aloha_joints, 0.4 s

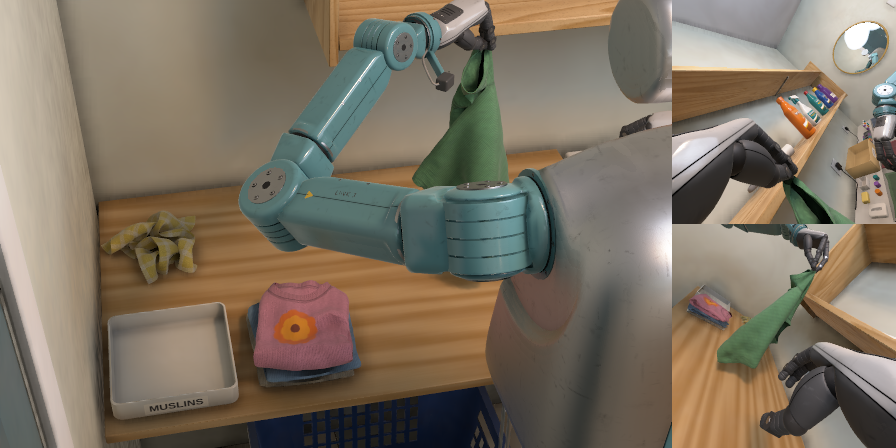R joints 35 58 -44 101 95 -39 -39, 475 -220 252, 19 28 -94, 54 77 34, 50, tips 15 14 125, 21 80 125, 4 79 125. L joints 60 42 -46 104 88 -37 -14, 525 64 487, 35 -59 -73, -38 62 -68, 0, tips 12 -47 123, 21 -47 124, 2 -50 126. Torso joints 500. Base. Camera -731 571 1234, 75 -16 -64, -20 -98 1
[1.055, 0.733, -0.805, 1.819, 1.532, -0.638, -0.247, 0.00, 0.012, -0.047, 0.123, 0.021, -0.047, 0.124, 0.002, -0.050, 0.126, 0.603, 1.017, -0.762, 1.764, 1.664, -0.689, -0.688, 0.52, 0.015, 0.014, 0.125, 0.021, 0.080, 0.125, 0.004, 0.079, 0.125, 0.500, 0.000, 0.000, 0.000]

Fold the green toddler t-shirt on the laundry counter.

[1.022, 0.653, -0.674, 1.616, 1.963, -0.871, -0.741, 0.00, 0.019, -0.076, 0.107, 0.019, -0.026, 0.114, 0.005, -0.037, 0.119, 0.603, 1.017, -0.762, 1.764, 1.664, -0.689, -0.687, 0.52, 0.016, 0.014, 0.125, 0.021, 0.080, 0.125, 0.004, 0.079, 0.126, 0.500, 0.000, 0.000, 0.000]
